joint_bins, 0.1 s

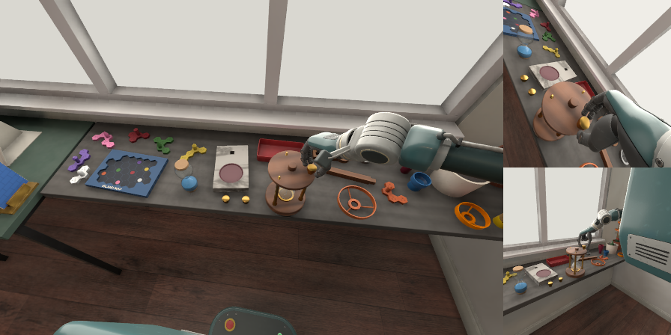R joints 97 55 -109 119 64 -45 41, 501 -91 199, -2 2 -100, 82 57 0, 29, tips 15 25 124, 24 69 125, 6 69 125, -10 40 66, -22 40 59. Torso joints 711. Base. Camera 126 9 665, 59 11 -80, 18 -98 0

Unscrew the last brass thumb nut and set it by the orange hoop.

123 121 133 133 111 100 173 77 128 128 128 128 128 128 128 128 128 128 128 128 128 128 128 128 128 128 128
